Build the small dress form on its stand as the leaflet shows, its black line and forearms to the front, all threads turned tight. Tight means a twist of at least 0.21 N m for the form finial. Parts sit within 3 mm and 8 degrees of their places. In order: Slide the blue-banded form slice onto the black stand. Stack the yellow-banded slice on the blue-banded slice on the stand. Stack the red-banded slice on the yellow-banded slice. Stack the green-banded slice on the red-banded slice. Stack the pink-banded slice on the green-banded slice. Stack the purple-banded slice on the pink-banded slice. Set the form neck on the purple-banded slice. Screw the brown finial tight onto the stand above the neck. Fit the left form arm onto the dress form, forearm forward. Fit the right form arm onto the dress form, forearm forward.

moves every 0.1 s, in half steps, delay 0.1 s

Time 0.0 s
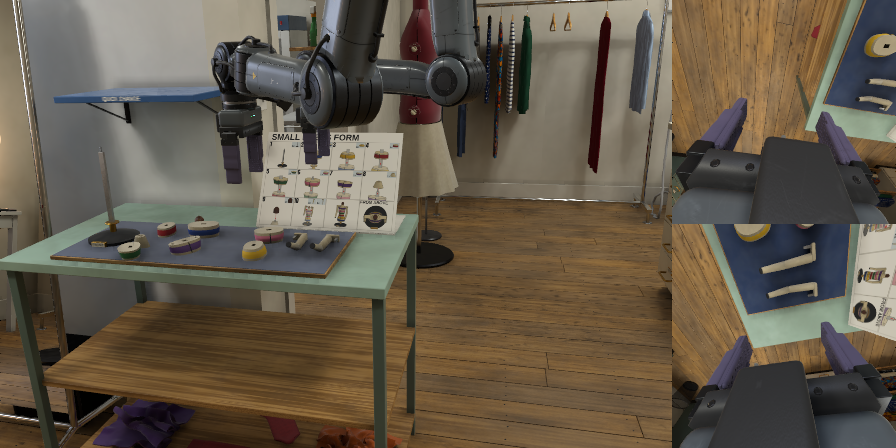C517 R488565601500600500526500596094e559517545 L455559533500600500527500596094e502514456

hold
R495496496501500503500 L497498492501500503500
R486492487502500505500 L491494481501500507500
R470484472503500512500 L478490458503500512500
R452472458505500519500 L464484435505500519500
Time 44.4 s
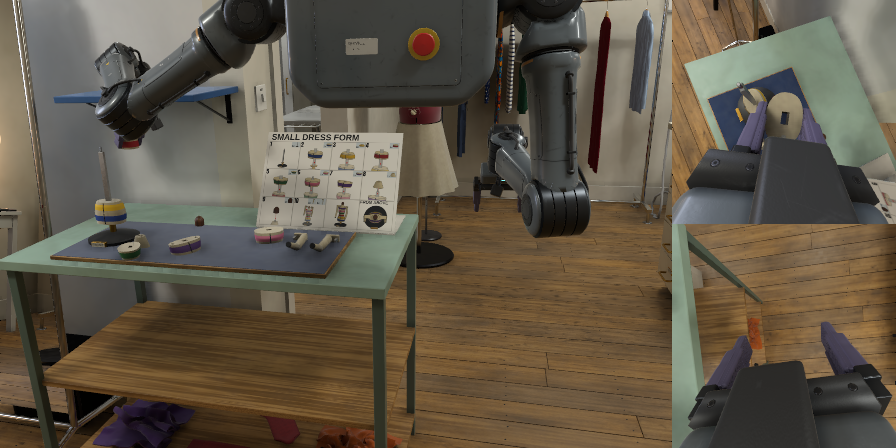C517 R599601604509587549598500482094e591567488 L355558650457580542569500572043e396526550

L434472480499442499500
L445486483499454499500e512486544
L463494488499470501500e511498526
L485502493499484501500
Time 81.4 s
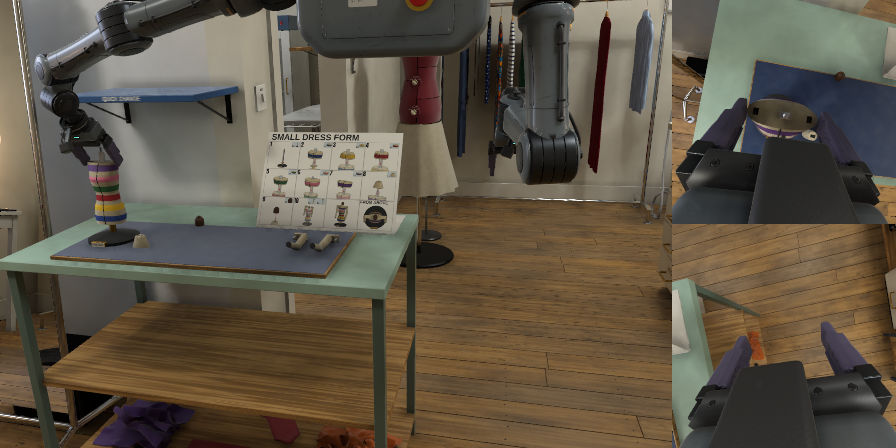C517 R612582620514587548596500472094e593549506 L340570645515582556597500474094e392487572

L503468469498488499500
L513482472500474500500
L526504472499456502462e535580391
L538528474497446500500e553592404
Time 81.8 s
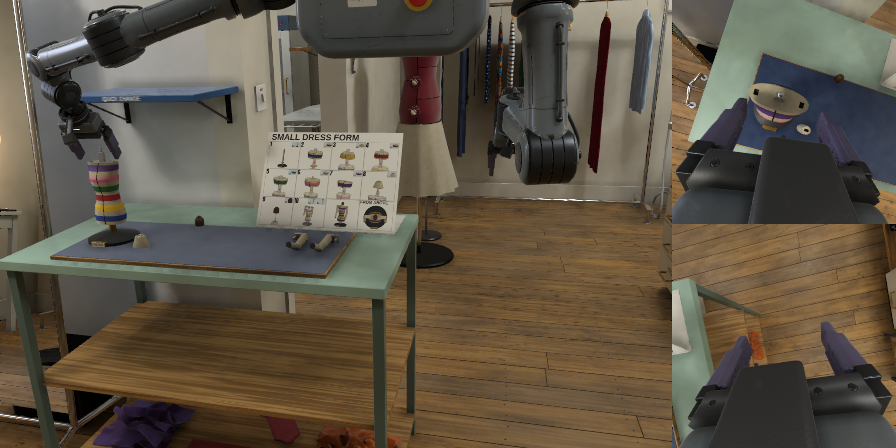C517 R612582620514587548596500472094e592549506 L342565639505583556600500491094e392493555

L543546484500440500500
L544556488500438500500
L546564486498438499500
L547572485498438499500
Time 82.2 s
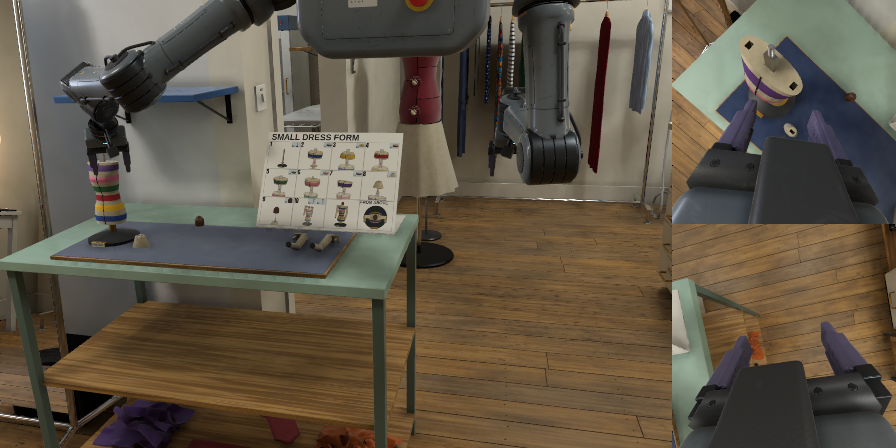C517 R612582620514587548596500472094e593549506 L351576634479583551593500537062e405512537

L548576483500438500500
L548582481498438499500
L548588481498440499500
L547586482498444499500e543538505
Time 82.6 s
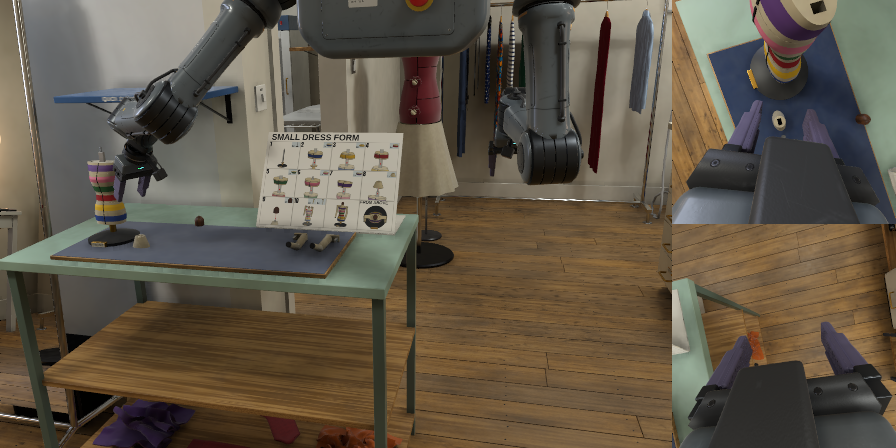C517 R613582620514587548596500472094e593549506 L361593630459584535565500576056e419527533

L544582482498448499500e529526512
L530564486499460502500
L521542491500476500500
L508520494500488500500
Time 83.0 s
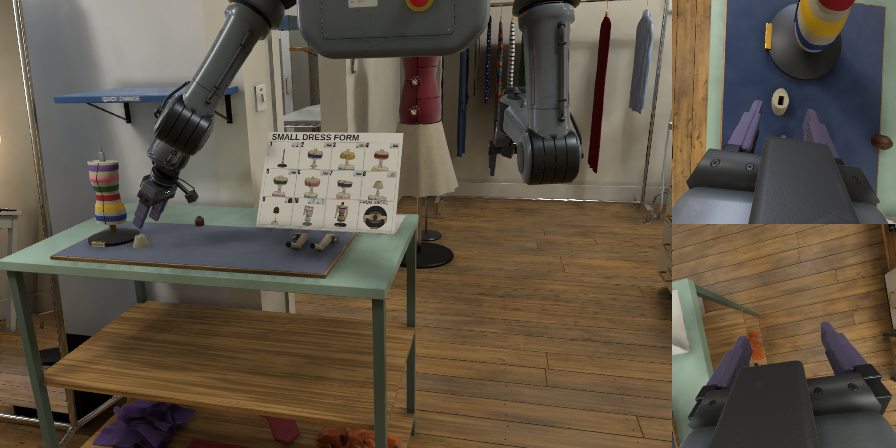C517 R613582620514587548596500472094e593549506 L370609627450585519535500594056e427534536

hold
hold
hold
hold
L496506502
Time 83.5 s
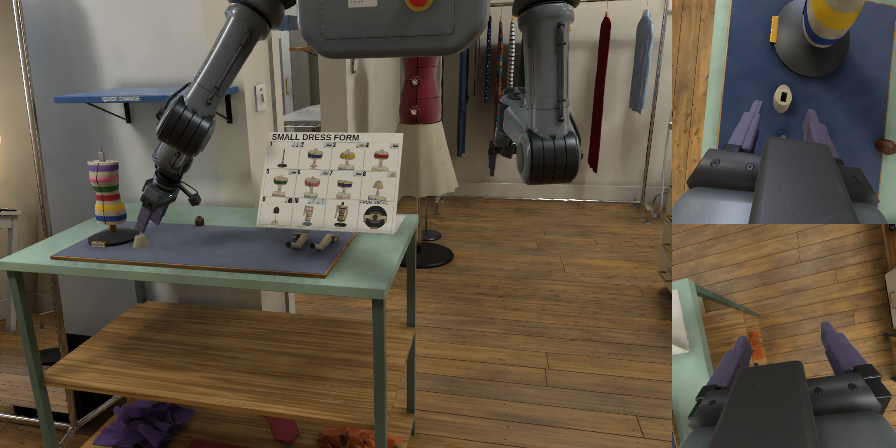C517 R612582620514587548596500472094e593549506 L371611626450585517532500595056e428534537

L490516502
L485526505
L479536506
L476542506
